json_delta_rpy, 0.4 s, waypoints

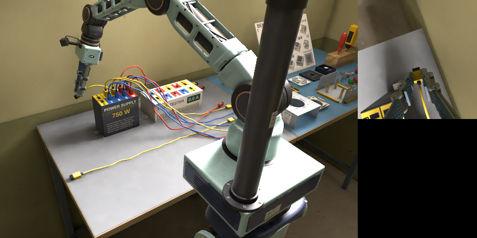R 679 232 152, 7 30 -95, 100 -9 4, 20. Base. Camera -370 523 717, 67 -49 -55, -56 -82 4

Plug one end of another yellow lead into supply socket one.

{"arm": {"position": {"x": -43.8, "y": -29.3, "z": 58.5}, "rotation": {"roll": -28.6, "pitch": 2.4, "yaw": 1.3}, "grip": 0.00}, "base": {"forward": 0.1, "left": 0.0, "turn_left": 0.0}}
